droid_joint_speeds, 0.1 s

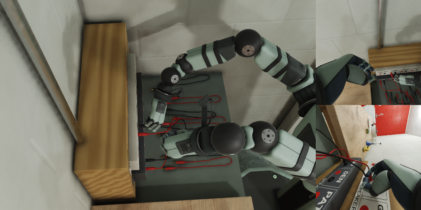R joints 128 20 6 74 -42 -26 -87, 649 -157 275, 56 15 -81, -2 99 17, 0, tips 15 30 92, 16 45 93, 6 36 58, -8 34 52. L joints 154 -1 33 49 30 -63 29, 585 26 587, 4 -61 -79, -92 -33 20, 9, tips 13 -29 105, 18 -50 105, 3 -50 105, -10 -51 102. Torso joints 751. Base. Camera 639 380 1363, -2 -50 -87, -100 6 -1

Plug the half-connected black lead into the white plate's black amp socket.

[-0.06, 0.00, 0.03, -0.10, 0.00, -0.04, 0.02, 1.00, -0.005, -0.034, 0.037, -0.005, 0.029, 0.037, 0.000, 0.000, -0.015, 0.000, 0.000, -0.014, -0.02, -0.01, -0.01, -0.02, -0.01, -0.01, 0.00, 0.89, 0.000, 0.000, 0.000, 0.000, 0.000, 0.000, 0.000, 0.000, 0.000, 0.000, 0.000, 0.000, 0.000, 0.000, 0.000, 0.00]
